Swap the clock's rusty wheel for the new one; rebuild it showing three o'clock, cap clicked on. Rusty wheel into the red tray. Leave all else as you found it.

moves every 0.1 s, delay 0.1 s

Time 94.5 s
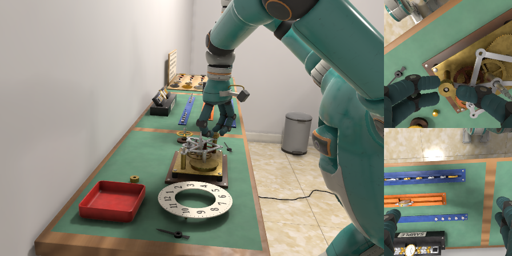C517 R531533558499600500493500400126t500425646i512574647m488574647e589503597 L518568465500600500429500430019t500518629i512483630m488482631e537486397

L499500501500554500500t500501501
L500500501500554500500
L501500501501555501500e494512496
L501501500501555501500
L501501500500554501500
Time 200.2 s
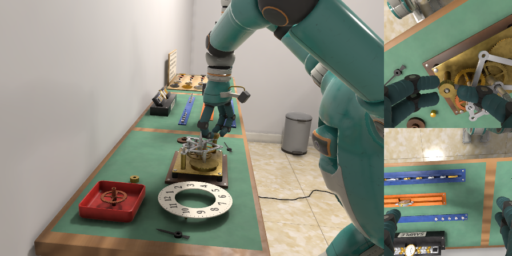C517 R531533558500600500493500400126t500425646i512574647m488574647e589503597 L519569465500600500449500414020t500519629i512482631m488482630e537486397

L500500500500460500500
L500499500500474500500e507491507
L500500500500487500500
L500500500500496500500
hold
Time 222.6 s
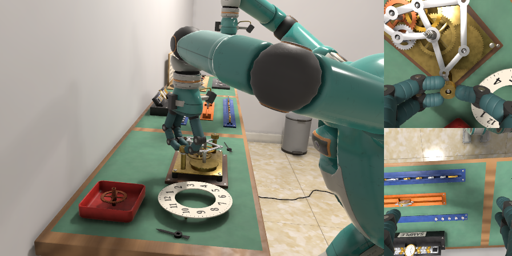C517 R531533558500600500493500400126t500425646i512574647m488574647e589503597 L499568438499600500555500416012t500517630i512488630m488488630e532515371

hold
hold
L500499500500498499500t500496498i500504498m500503499
L501498499500494499500t500499500i500501500m500501500
L501498499500484500500t500501500i500499500m500499500e502493500
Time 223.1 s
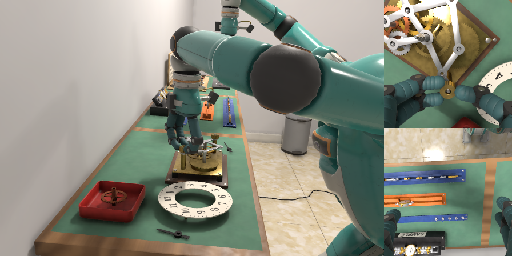C517 R531533558500600500493500400126t500425646i512574647m488574647e589503597 L499568438500600500550500413012t500517630i512488631m488487631e532516371

L500499499499472500500t500502500i500498500m500498500
L500499500499458500500t500504499i500497499m500497499
L500500501500448500500i500497499
L500500501500444500500t500501500e502494500
L500500500500443499500i500497500m500498500
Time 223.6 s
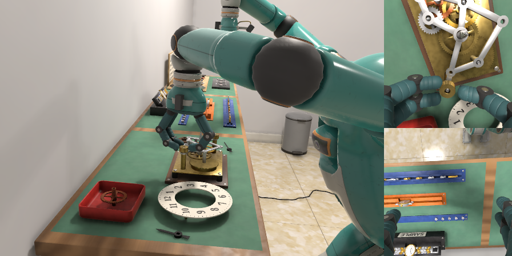C517 R531533558500600500493500400126t500425646i512574647m488574647e589503597 L499568438500600500594500467019t500521629i512485630m488484630e533513372

L501500500500443499500
L500500501500443500500t500499500e502493501
L499500501500443500500m500499500
L499499501500443500500
L500500500500443500500e502493501
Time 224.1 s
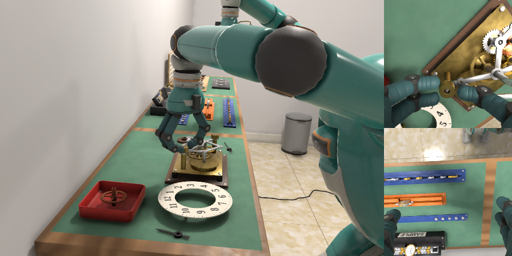C517 R531533558500600500493500400126t500425646i512574647m488574647e589503597 L499568439500600500573500568020t500519629i512482630m488482630e533510372

L500500500500443500500
L499500501500443500500e502492502
L499501500500443499500
L499500500500443499500
L499500500500443500500e503491502
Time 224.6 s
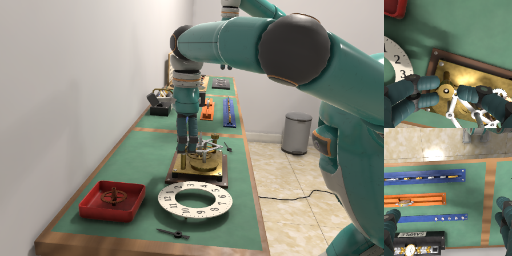C517 R531533558500600500493500400126t500425646i512574647m488574647e589503597 L499568439500600500474500597020t500519629i512482630m488482630e534506373

L499500500500443500500
L500499500500443500500
L500500499500443499500
L500500499500443499500e503492502
L500500499500443500500
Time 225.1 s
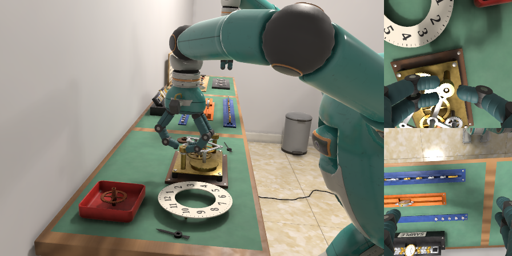C517 R531533558500600500493500400126t500425646i512574647m488574647e589503597 L499568438500600500402500522020t500519629i512482630m488482630e535503374

L500500499500443500500
L500500499500443500500e503491503
L500500499500443499500
L501499500500443499500
L500500500500443500500e504490504
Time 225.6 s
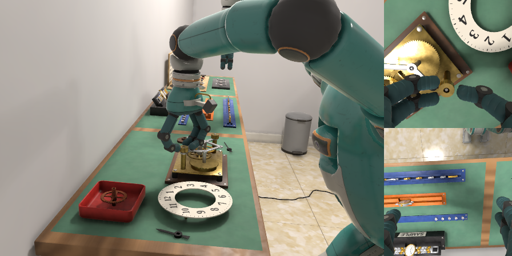C517 R531533558499600500493500400126t500425646i512574647m488574647e589503597 L499568438500600500434500425020t500519629i512482630m488482630e537498375

L500500500500443500500
L501500500500446500500
L501500500500457499500
L500500500500472500500
L500500500500486500500
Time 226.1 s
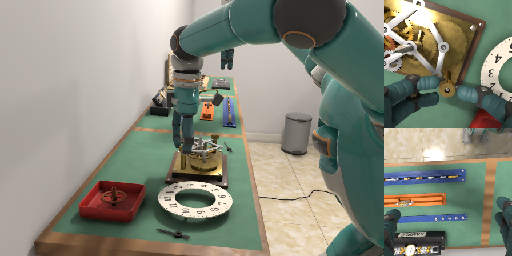C517 R531533558500600500493500400126t500425646i512574647m488574647e589503597 L499568438500600500522500402020t500519629i512482630m488482630e539494377

hold
hold
L500500500500501500500t500496500i500504500m500504500
L500500500500502500500t500495500i500505500m500505500
L500500500500505500500t500495500i500505500m500505500
L500500500500509500500t500501500i500505500m500505500e501498500
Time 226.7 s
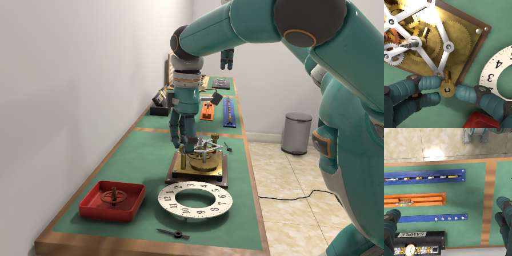C517 R531533558500600500493500400126t500425646i512574647m488574647e589503597 L499568438500600500528500404015t500517630i512485630m488485631e539493377

L499500500500518500500i500500499m500505500
L499500500500529500500t500499499i500501499m500500499
L500501500500541500500t500496498i500502499m500500499
L500501500500551500500i500503499
L500500500500555501500m500501499e498506497
